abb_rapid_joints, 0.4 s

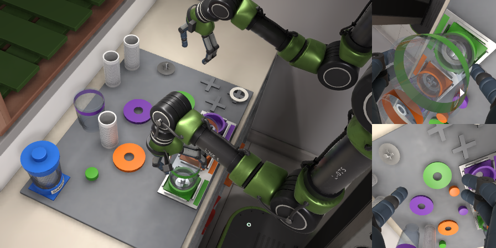R joints -3 0 111 -13 -73 -160, 522 -222 1020, 0 0 -100, -96 29 0, 72, tips 0 -45 145, 12 44 146, -12 44 147. L joints -13 -1 98 -7 -90 -143, 401 117 930, -46 -19 -87, 78 37 -50, 93, tips 0 56 145, 12 -54 146, -12 -53 146. Torso joints 787. Base. Camera 233 692 1918, 18 -57 -80, -91 -41 9
T_ROB_R: MoveAbsJ [-3.1,0.4,110.9,-13.3,-73.2,-160.5], vmax, fine, tool0;
T_ROB_R: g_MoveTo 72.1;
T_ROB_R: Set_thumb [0.0,-44.9,145.3];
T_ROB_R: Set_index [11.5,44.4,146.5];
T_ROB_R: Set_middle [-11.5,44.3,146.5];
T_ROB_L: MoveAbsJ [-13.3,-0.8,98.0,-7.0,-89.9,-142.5], vmax, fine, tool0;
T_ROB_L: g_MoveTo 92.8;
T_ROB_L: Set_thumb [0.0,56.5,145.1];
T_ROB_L: Set_index [11.5,-53.6,146.0];
T_ROB_L: Set_middle [-11.5,-53.4,146.3];
Set_torso [787.0];
Set_base [0.0,0.0,0.0];

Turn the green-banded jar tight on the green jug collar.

T_ROB_R: MoveAbsJ [-3.1,0.4,110.8,-13.3,-73.2,-160.5], vmax, fine, tool0;
T_ROB_R: g_MoveTo 72.4;
T_ROB_R: Set_thumb [0.0,-44.7,145.3];
T_ROB_R: Set_index [11.5,44.7,146.4];
T_ROB_R: Set_middle [-11.5,44.8,146.5];
T_ROB_L: MoveAbsJ [-13.5,-0.5,97.6,-5.7,-88.6,-146.5], vmax, fine, tool0;
T_ROB_L: g_MoveTo 76.4;
T_ROB_L: Set_thumb [0.0,26.0,143.8];
T_ROB_L: Set_index [11.5,-31.2,146.6];
T_ROB_L: Set_middle [-11.5,-31.3,146.7];
Set_base [0.1,-0.1,0.0];
